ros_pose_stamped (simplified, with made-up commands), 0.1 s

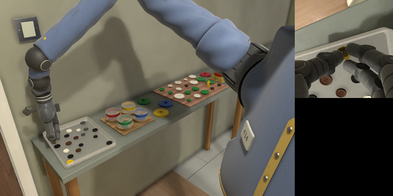R 767 -476 29, 0 -1 -100, 25 -97 1, 0, tips 0 -12 177, 15 12 178, -15 9 179. Base. Camera 387 376 612, -2 -90 -44, -100 4 -3
pose: {position: {x: 0.7673, y: -0.4758, z: 0.0293}, orientation: {x: 0.992, y: 0.126, z: 0.001, w: 0.004}}
gripper: {position: 0.0000}
thumb: {thumb_x: 0.0000, thumb_y: -0.0115, thumb_z: 0.1767}
index: {index_x: 0.0152, index_y: 0.0120, index_z: 0.1782}
middle: {middle_x: -0.0152, middle_y: 0.0091, middle_z: 0.1787}
base: {forward: 0.0000, left: 0.0000, turn_left: 0.000}

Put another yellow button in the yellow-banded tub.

pose: {position: {x: 0.7675, y: -0.4761, z: 0.0304}, orientation: {x: 0.992, y: 0.126, z: 0.001, w: 0.004}}
thumb: {thumb_x: 0.0000, thumb_y: -0.0043, thumb_z: 0.1734}
index: {index_x: 0.0152, index_y: 0.0059, index_z: 0.1753}
middle: {middle_x: -0.0152, middle_y: 0.0021, middle_z: 0.1757}
